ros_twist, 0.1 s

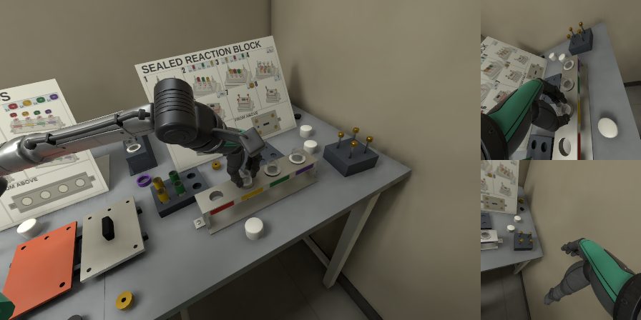R 530 -169 307, 0 1 -100, 100 9 0, 96, tips 15 -12 123, 21 106 124, 4 106 125, -13 107 122, -28 104 102. L 467 179 84, 1 0 -100, -98 20 -1, 22, tips 15 -27 125, 24 -63 126, 7 -64 125, -11 -43 56, -22 -42 51. Base. Head 24 27. Camera 187 37 389, 68 36 -64, 40 -91 -10

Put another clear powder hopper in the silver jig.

right_twist: {linear: {x: 0.000, y: 0.000, z: 0.000}, angular: {x: 0.00, y: 0.00, z: 0.00}}
right_gripper: {position: 0.096}
right_thumb: {thumb_x: 0.000, thumb_y: 0.000, thumb_z: 0.000}
right_index: {index_x: 0.000, index_y: 0.000, index_z: 0.000}
right_middle: {middle_x: 0.000, middle_y: 0.000, middle_z: 0.000}
right_ring: {ring_x: 0.000, ring_y: 0.000, ring_z: 0.000}
right_little: {little_x: 0.000, little_y: 0.000, little_z: 0.000}
left_twist: {linear: {x: 0.000, y: -0.001, z: -0.005}, angular: {x: 0.00, y: 0.00, z: 0.00}}
left_gripper: {position: 0.024}
left_thumb: {thumb_x: 0.000, thumb_y: 0.010, thumb_z: 0.001}
left_index: {index_x: 0.001, index_y: -0.018, index_z: 0.003}
left_middle: {middle_x: 0.000, middle_y: -0.017, middle_z: 0.002}
left_ring: {ring_x: 0.000, ring_y: 0.000, ring_z: 0.000}
left_little: {little_x: 0.000, little_y: 0.000, little_z: 0.000}
cmd_vel: {linear: {x: 0.000, y: 0.000}, angular: {z: 0.00}}
head: {pan: 0.00, tilt: 0.00}
